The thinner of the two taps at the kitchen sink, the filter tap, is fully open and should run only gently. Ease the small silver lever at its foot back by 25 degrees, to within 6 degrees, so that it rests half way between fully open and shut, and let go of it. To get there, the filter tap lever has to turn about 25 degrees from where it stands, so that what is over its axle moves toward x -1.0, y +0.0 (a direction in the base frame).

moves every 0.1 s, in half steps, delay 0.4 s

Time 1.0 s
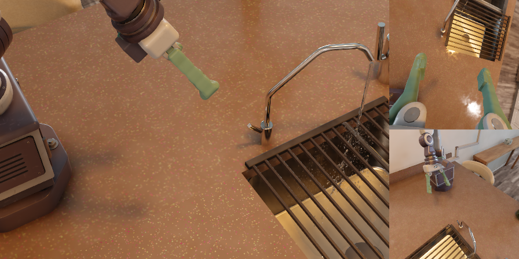C549 R493669423548587514547488412100

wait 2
R503512505492498500460
R504526509485494503460
R507540514479492502460
R513550517473490501474
R514550521478488497500
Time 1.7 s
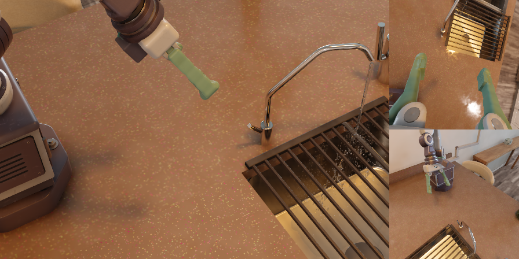C549 R493669423548587513547488413097

R511536517489490496500
R503520507
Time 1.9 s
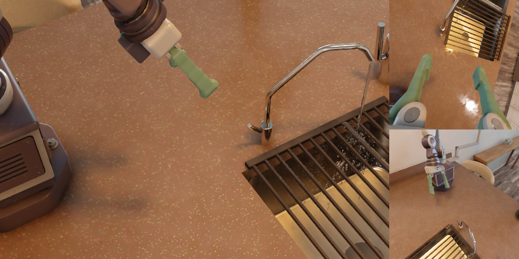C549 R494673425547588509549482415061

R500506500500498500500
R500500500
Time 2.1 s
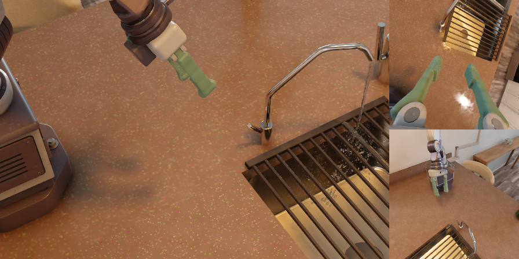C549 R495679427546589501553474419046

hold
hold
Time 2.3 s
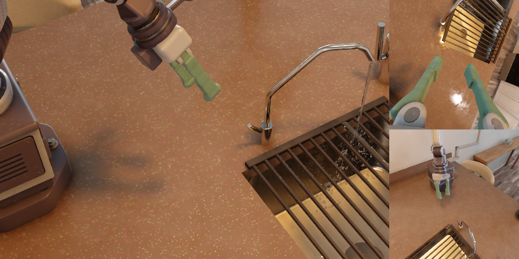C549 R496682428547588499555470422046

hold
hold
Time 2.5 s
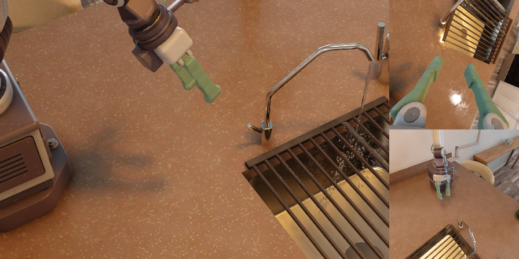C549 R496683428547588499555470422046

R500500500500500500500
hold
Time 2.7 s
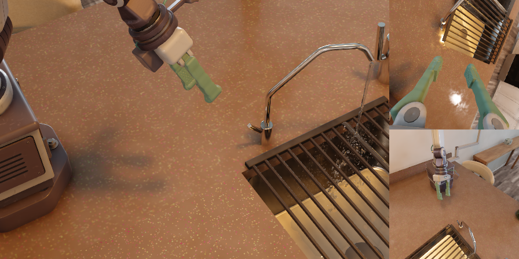C549 R496682428547588500555470422046

hold
hold
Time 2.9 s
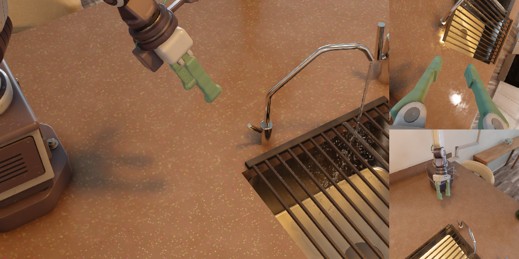C549 R496682428547588500555470422046

hold
hold
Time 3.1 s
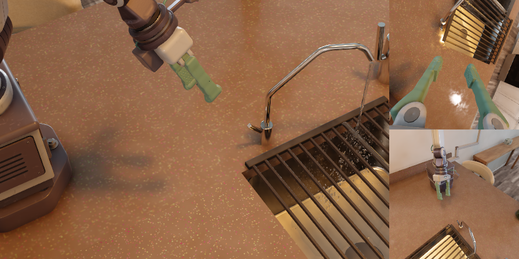C549 R496682428547588500555470422046

hold
hold
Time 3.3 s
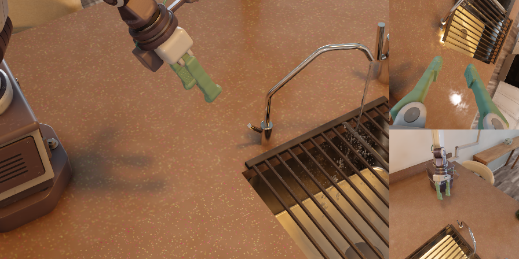C549 R496682428547588500555470422046

hold
hold
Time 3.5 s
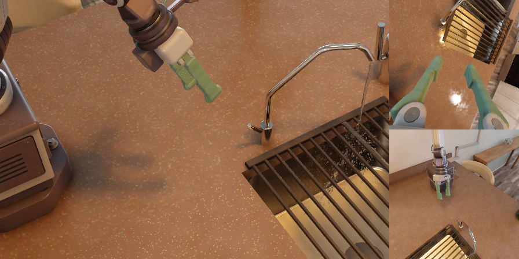C549 R496682428547588500555470422046

hold
hold
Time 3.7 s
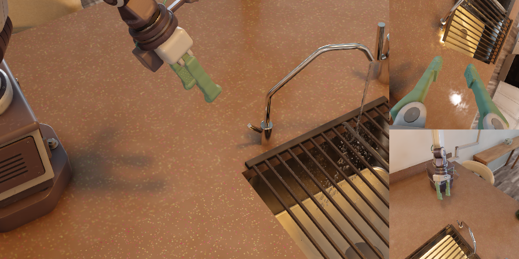C549 R496682428547588500555470422046

hold
hold
